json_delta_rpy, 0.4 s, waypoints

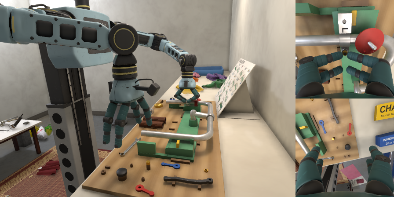R 397 -376 164, -1 0 -100, -26 -96 0, 112, tips 19 -66 131, 19 66 131, -19 66 131, -19 -66 131. L 488 150 74, -1 -12 -99, 100 -5 0, 7, tips 19 12 109, 19 -11 109, -19 -11 109, -19 11 109. Base. Camera 585 -776 364, -31 91 -26, 95 30 -6

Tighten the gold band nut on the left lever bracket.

{"right": {"position": {"x": 0.1, "y": 0.0, "z": -0.1}, "thumb": {"thumb_x": 0.0, "thumb_y": 0.1, "thumb_z": 0.0}, "index": {"index_x": 0.0, "index_y": -0.2, "index_z": 0.1}, "middle": {"middle_x": 0.0, "middle_y": -0.1, "middle_z": 0.0}, "ring": {"ring_x": 0.0, "ring_y": 0.1, "ring_z": 0.0}}, "left": {"position": {"x": -0.9, "y": -0.2, "z": -0.3}, "rotation": {"roll": 0.0, "pitch": 0.1, "yaw": -1.5}, "grip": 0.00, "thumb": {"thumb_x": 0.0, "thumb_y": -6.1, "thumb_z": 0.0}, "index": {"index_x": 0.0, "index_y": 5.0, "index_z": 0.0}, "middle": {"middle_x": 0.0, "middle_y": 5.0, "middle_z": 0.0}, "ring": {"ring_x": 0.0, "ring_y": -5.0, "ring_z": 0.0}}, "base": {"forward": 0.1, "left": 0.0, "turn_left": 0.0}}
